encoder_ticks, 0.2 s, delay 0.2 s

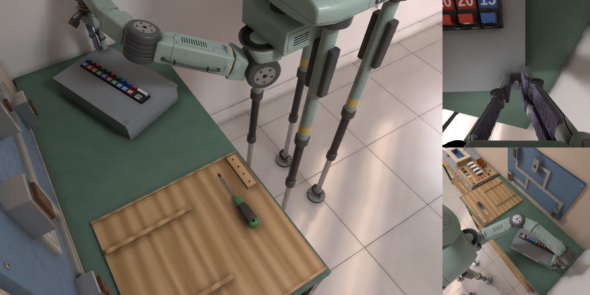R joints 17 112 94 73 68 93 -107, 574 -489 95, 0 0 -100, 30 -96 0, 15. Torso joints 561. Base. Camera 792 680 923, -32 -51 -80, -84 54 -1
2239,3321,3119,2877,2821,3102,836,15,561,0,0,2048

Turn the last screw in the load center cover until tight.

2232,3328,3121,2889,2814,3097,354,15,559,0,0,2048
